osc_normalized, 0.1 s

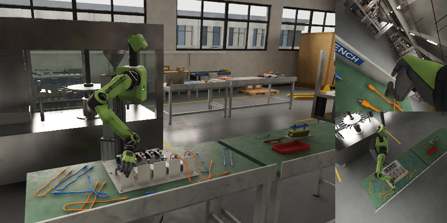R 249 -660 976, -12 -45 -88, 39 -84 37, 9, tips 17 30 106, 18 64 107, 6 43 74, -10 40 66. Base. Camera 734 -1804 1629, -23 94 -24, 97 24 1

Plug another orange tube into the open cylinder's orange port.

[-0.026, -0.022, -0.070, 0.067, 0.000, 0.042, 0.82, 0.000, 0.000, 0.000, 0.000, 0.000, 0.000, 0.000, 0.000, 0.000, 0.000, 0.000, 0.000, 0.000, 0.000, 0.000]
